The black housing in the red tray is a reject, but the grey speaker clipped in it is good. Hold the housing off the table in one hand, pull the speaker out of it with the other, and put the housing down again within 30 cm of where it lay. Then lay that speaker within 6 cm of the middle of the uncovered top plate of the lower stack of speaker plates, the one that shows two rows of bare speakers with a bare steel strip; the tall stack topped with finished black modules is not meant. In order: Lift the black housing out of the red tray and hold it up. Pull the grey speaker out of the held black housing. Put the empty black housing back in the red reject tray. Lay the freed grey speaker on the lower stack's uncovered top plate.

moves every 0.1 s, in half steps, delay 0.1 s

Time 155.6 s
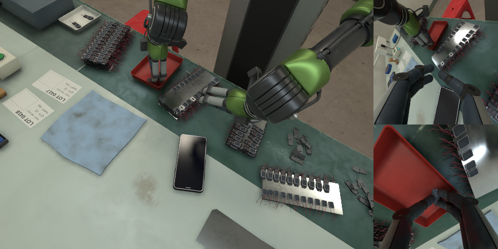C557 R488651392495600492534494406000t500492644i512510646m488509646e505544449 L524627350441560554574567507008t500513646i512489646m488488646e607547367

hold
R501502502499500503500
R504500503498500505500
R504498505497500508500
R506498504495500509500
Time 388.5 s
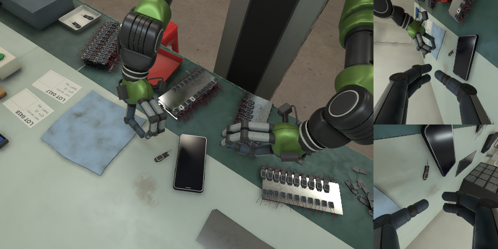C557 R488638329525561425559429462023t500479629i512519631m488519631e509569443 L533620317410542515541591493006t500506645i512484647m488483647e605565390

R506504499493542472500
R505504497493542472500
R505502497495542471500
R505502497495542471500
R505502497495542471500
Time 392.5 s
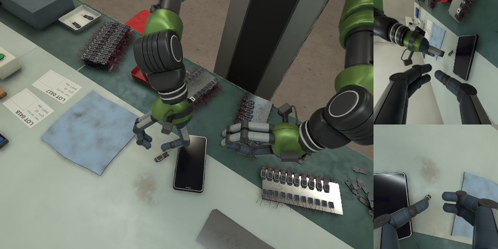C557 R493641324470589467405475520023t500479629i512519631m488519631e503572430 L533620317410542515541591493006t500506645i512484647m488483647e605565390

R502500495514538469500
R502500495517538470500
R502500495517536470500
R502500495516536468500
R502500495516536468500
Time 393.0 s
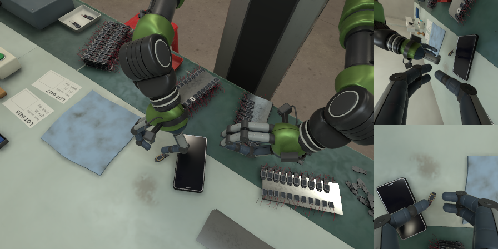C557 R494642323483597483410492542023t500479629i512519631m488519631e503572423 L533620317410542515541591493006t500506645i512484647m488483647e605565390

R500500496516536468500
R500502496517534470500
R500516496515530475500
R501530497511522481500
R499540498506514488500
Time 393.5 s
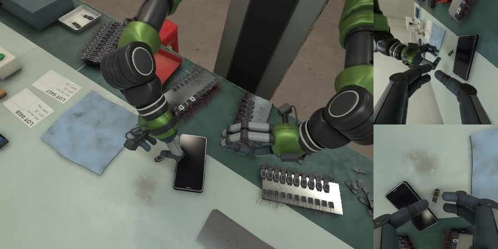C557 R494644322500600496421502561023t500479629i512519631m488519631e501572417 L533620317410542515541591493006t500506645i512484647m488483647e605565390

R500542500
R501530502
R501518502
R501506502500500500500
hold
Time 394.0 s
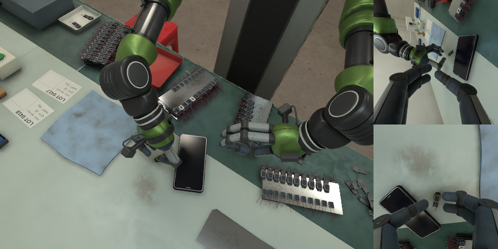C557 R494649322502600497423504563023t500479629i512519631m488519631e501572415 L533620317410542515541591493006t500506645i512484647m488483647e605565390

hold
R502512504
R503522505
R503534505
R503536505500502500500
R502532504
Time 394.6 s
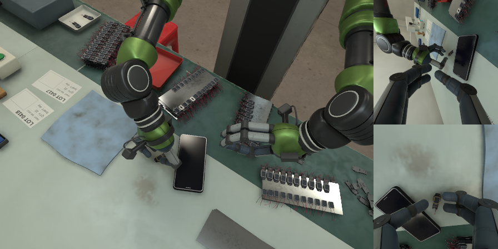C557 R494653322502600497423504563023t500479629i512519631m488519631e501572414 L533620317410542515541591493006t500506645i512484647m488483647e605565390

R502524504
R501514502
hold
hold
hold
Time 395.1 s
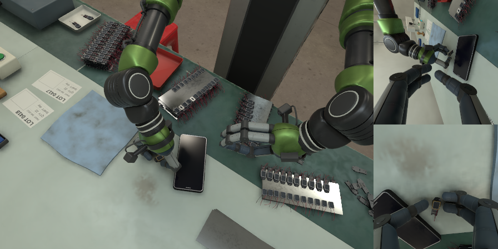C557 R494657322502600497423503564023t500479629i512519631m488519630e500572414 L533620317410542515541591493006t500506645i512484647m488483647e605565390

Lt500511501i500502500m500502500
hold
Rt500500501i500501500 Li500501500
hold
hold
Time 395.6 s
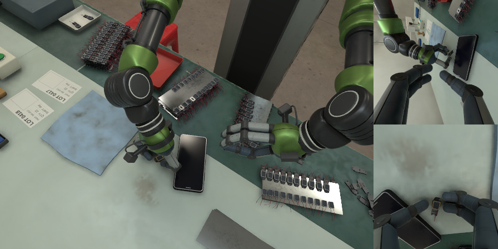C557 R495657322502600497423504564023t500480629i512520631m488519630e500572414 L533620317410542515541591493015t500517646i512485647m488485647e605565390

hold
R499502503
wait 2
Rt500505500i500495500m500495500
hold
Rt500505500i500495500m500495500
Rt500505500i500495500m500495500
Ri500495500m500495500
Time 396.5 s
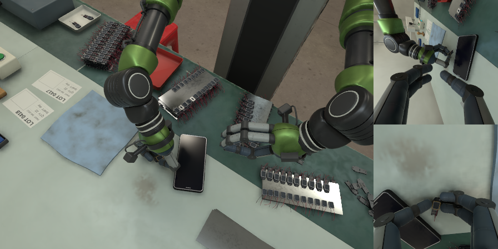C557 R494657322502600497423504564011t500486629i512514631m488514630e500572414 L533620317410542515541591493015t500517646i512485647m488485647e605565390

Rt500504500i500495500m500495500
Rt500499501i500495500m500501500
Ri500495500m500501500
Ri500495500
Rt500501500i500500499m500498500
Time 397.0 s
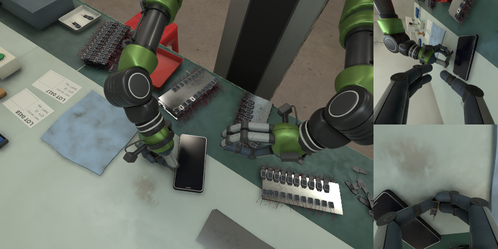C557 R494657322502600497423504564005t500487629i512507631m488513631e500572414 L533620317410542515541591493015t500517646i512485647m488485647e605565390

Rt500503499i500500499m500497499
hold
Ri500499499m500496498
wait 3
R501498502
R501494502
R501490502
R501486502
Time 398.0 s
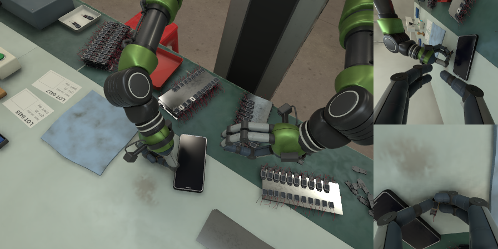C557 R494656323502600497423503564004t500488629i512506629m488512631e501572414 L533620317410542515541591493015t500517646i512485647m488485647e605565390

R500484500
R501484502
R501486502
R501492502
hold
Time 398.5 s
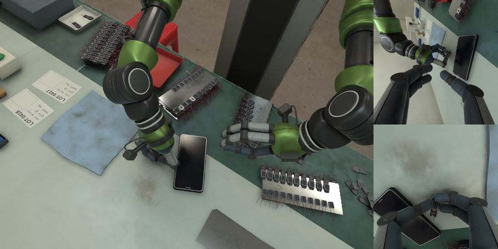C557 R494654322502600497423504564004t500488629i512506629m488512631e501572415 L533620317410542515541591493015t500517646i512485647m488485647e605565390

hold
R495486503
R488474503500502500500
R483468506500510496500
R478472506501520493500
R477478507503528488500 L491504504
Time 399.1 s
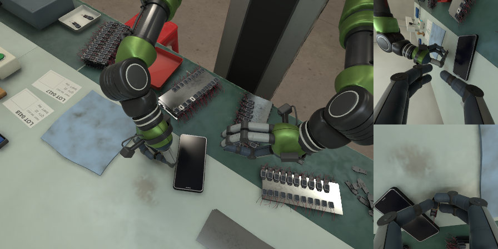C557 R493650323503600497425504566004t500488629i512506629m488512631e501572416 L533620317410542515541591493015t500517646i512485647m488485647e605565390

R476484505503534488500 L478510506
R476488505504538485500 L458520509
R478490506504540485500 L443528510
R478490506503540483500 L431534513
R478490506504540485500 L425534515
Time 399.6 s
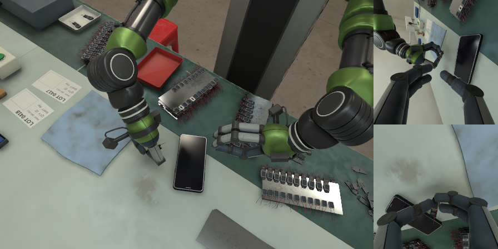C557 R488647324512599498443509582004t500488629i512506629m488512631e501572418 L526623318410542515541591493015t500517646i512485647m488485647e609567385

R478492506504540485500 L424536516
R478492506504540485500 L424536516
R478492506502540486500 L423536515
R478490506501538484500 L423536515
R478490506502538486500 L423534515
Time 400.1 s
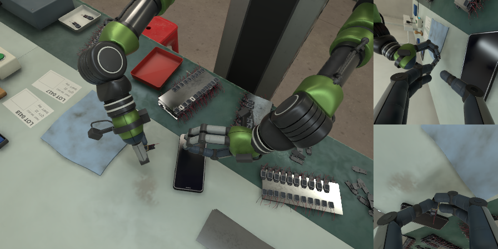C557 R484646325522597496469511594004t500488629i512506629m488512631e502572420 L511630320410542515541591493015t500517646i512485647m488485647e610569374

R480490505502536486500 L425534515
R483492506503530488500 L438528514
R489494505502524490500 L451522510
R493496503 L470514507
R497498504 L486506504
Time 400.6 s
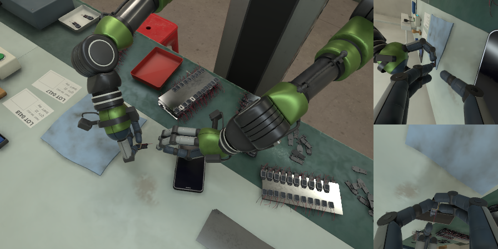C557 R481644325529595492490512599004t500488629i512506629m488512631e503572421 L498636322410542515541591493015t500517646i512485647m488485647e605571366

hold
hold
hold
L493498503
L487498506
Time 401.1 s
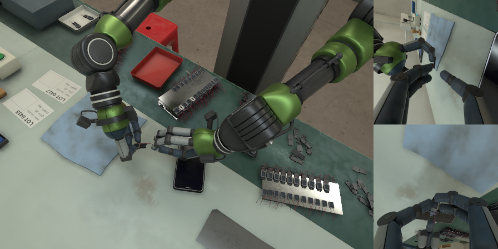C557 R480644325530595491492512599004t500488629i512506629m488512631e503572421 L497637323410542515541591493015t500517646i512485647m488485647e605571365

L481502507
L479504508
L477508507
L478508506
L478510504
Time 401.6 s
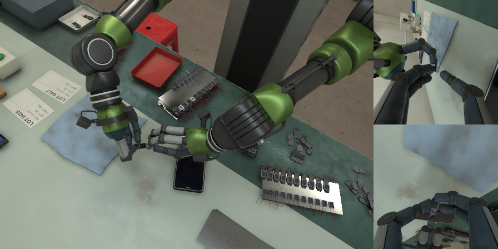C557 R480644325530595491492512599004t500488629i512506629m488512631e503572421 L493638324410542515541591493015t500517646i512485647m488485647e603572363

L478510506
L478510506
L481510507
L486506504
hold
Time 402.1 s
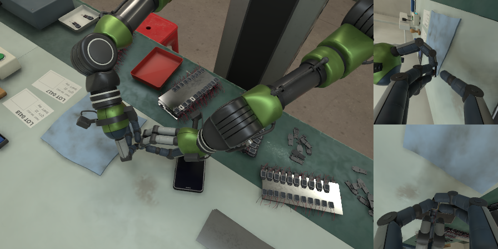C557 R480644325530595491492512599004t500488629i512506629m488512631e503572421 L488640325410542515541591493015t500517646i512485647m488485647e600572361

hold
hold
L500500500
L498502501
hold
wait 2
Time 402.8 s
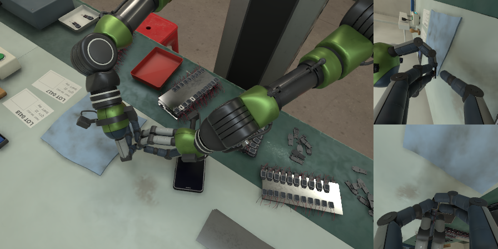C557 R480644325530595491492512599004t500488629i512506629m488512631e503572421 L488641325410542515541591493015t500517646i512485647m488485647e599572360

hold
Lt500497501i500505499m500505499
hold
Lt500496500i500505499
Lt500494499i500505499m500504499
Lt500494499i500505499m500504499
Lt500495499i500505499m500504499
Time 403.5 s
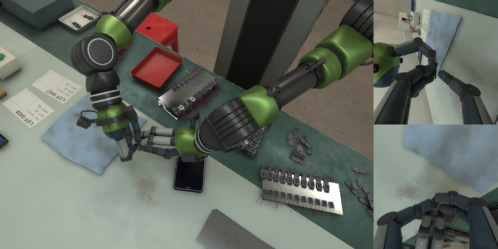C557 R480644325530595491492512599004t500488629i512506629m488512631e503572421 L488641325410542515541591493003t500511646i512492645m488491646e599572360

Li500503499m500504499
Lt500497499i500503499
Lt500496498i500504498m500505498
Lt500495498i500505498
Lt500494497m500505498
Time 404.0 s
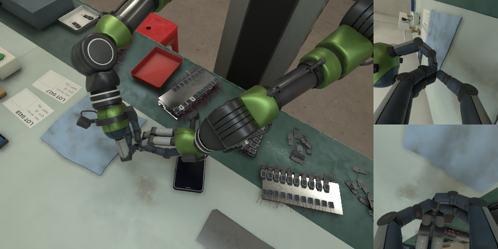C557 R480644325530595491492512599004t500488629i512506629m488512631e503572421 L488641325410542515541591493000t500509645i512495645m488494645e599572360

Lt500493497i500504498m500505498
hold
Rt500504498m500497499
Lt500500501i500499500m500502499
Lm500504499
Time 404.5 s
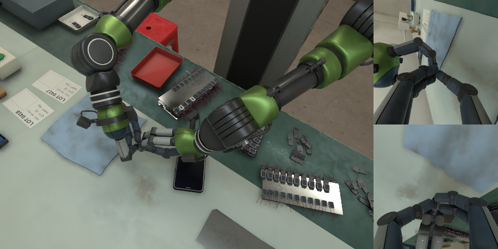C557 R480644325530595491492512599004t500488629i512506629m488512630e503572421 L488641325410542515541591493000t500508645i512496644m488494645e599572360

Lt500499500i500498501m500505498
Lm500507497
Lt500497497m500508496
Lt500496497i500501500m500508496
hold
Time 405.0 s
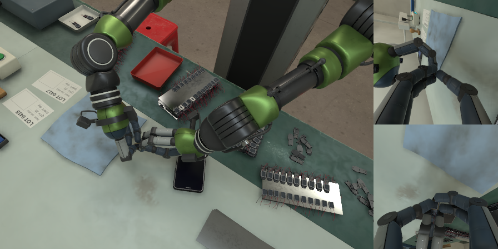C557 R480644325530595491492511599004t500488629i512506629m488512631e503572421 L488641325410542515541591493000t500509645i512495645m488495644e599572360

hold
Lt500497501i500501499m500504498
Lm500505497
Lt500495500i500502498
Lt500494498m500507496
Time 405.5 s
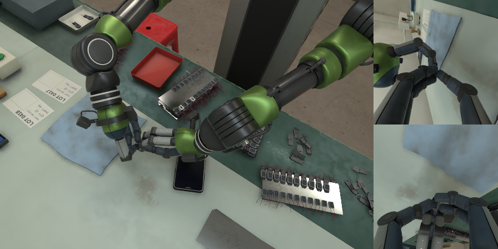C557 R480644325530595491492511599004t500488629i512506629m488512631e503572421 L488641325410542515541591493000t500509646i512495644m488495644e599572360

Lt500493497m500508496
Lt500494496m500509496
hold
hold
hold
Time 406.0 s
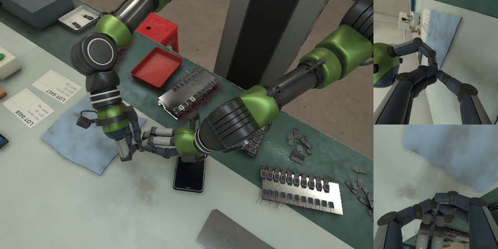C557 R480644325530595491492511599004t500488629i512506629m488512631e503572421 L488641325410542515541591493000t500508645i512496644m488496644e599572360

Rt500502499m500498500
Rt500500499m500499500
Rt500498500i500502500m500502500
Rt500496500i500503500m500504500
Rt500495500i500505500m500505500 Lt500499500i500500501m500501499
Rt500493500i500511501m500508500
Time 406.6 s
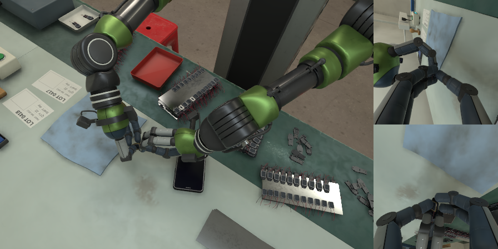C557 R480644325530595491492512599008t500485629i512508629m488514631e503572421 L488641325410542515541591493000t500508645i512496643m488497644e599572360

Ri500511501m500505500 Li500501501
Ri500508501 Li500501501
Rm500501500 Lt500498500
Rt500499500 Lt500497499m500501499
hold
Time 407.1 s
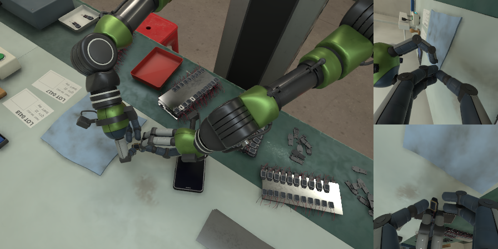C557 R480644325530595491492512599023t500479629i512519630m488520631e503572421 L488641325410542515541591493000t500508645i512496645m488496644e599572360

hold
R496488502
R490478502
R484466503
R479460503
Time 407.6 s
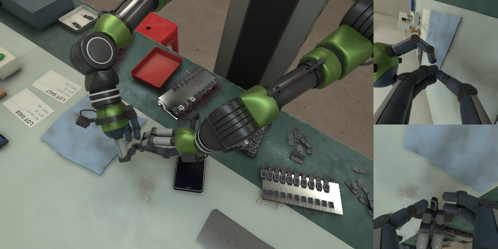C557 R479642325530595491492512599024t500479629i512520630m488520631e503572421 L488641325410542515541591493000t500508645i512496645m488495644e599572360

R478458506
R480462505
R486474504
hold
hold
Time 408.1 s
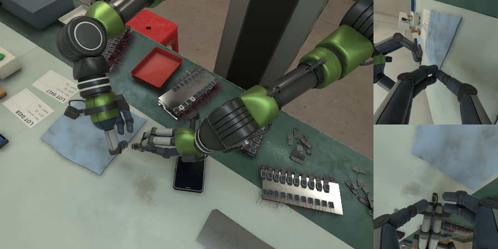C557 R476636326530595491492512599024t500479629i512520630m488520631e503572421 L488641325410542515541591493000t500508645i512496645m488495644e599572360

hold
hold
R490490507
R477480513
R456462523
R439450531499498503500
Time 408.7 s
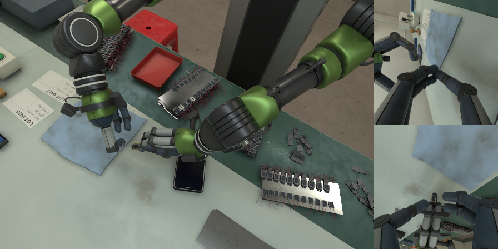C557 R473634327530595491492512599024t500479629i512520630m488520631e503572421 L488641325410542515541591493000t500508645i512496645m488495644e599572360

R444450531498490510500
R459460526494480520500
R479472517493470528500
R494482512491466533500
R502488508492464535500
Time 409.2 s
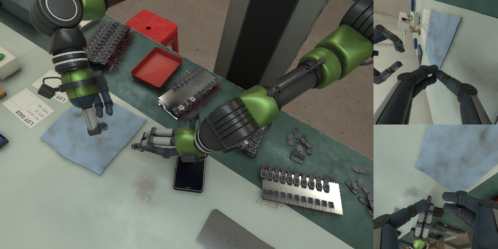C557 R464626332521597491481513597024t500479629i512520630m488520631e504572421 L488641325410542515541591493000t500508645i512496645m488495644e599572360

R505490506490464536500
R505490506489462534500
R505490506489462534500
R505490506489462534500
R506492508489462534500
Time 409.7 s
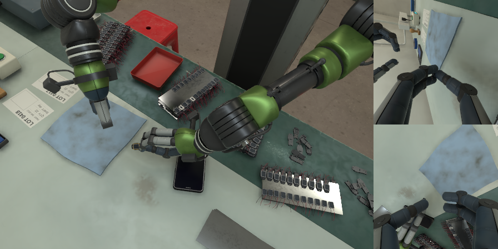C557 R464624333500599487454512588024t500479629i512520630m488520631e507572426 L488641325410542515541591493000t500508645i512496645m488495644e599572360

R506492508489462532500
R506492508489462532500
R505492506489462532500
R503494507487462533500
R504494509486462531500 L501498502499504503500
